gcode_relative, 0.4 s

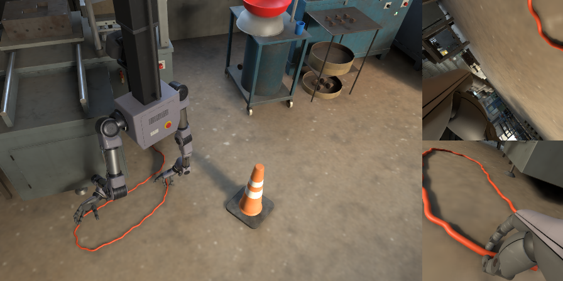R 67 -120 13, -19 19 -96, 69 73 1, 52, tips 19 39 122, 22 63 126, 5 149 106, -20 142 101, -44 120 88. L 34 487 257, -82 55 -15, -57 -80 19, 96, tips 15 12 123, 26 -105 124, 5 -106 125, -16 -106 122, -40 -102 103. Base. Camera -1129 689 2003, 48 -50 -72, -69 -72 4

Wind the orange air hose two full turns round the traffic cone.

T1 G91 G1 X0.0 Y0.0 Z0.0 A0.0 B0.0 C0.0 S35.0
T1 M100 (thumb) 1.7 -0.5 0.6
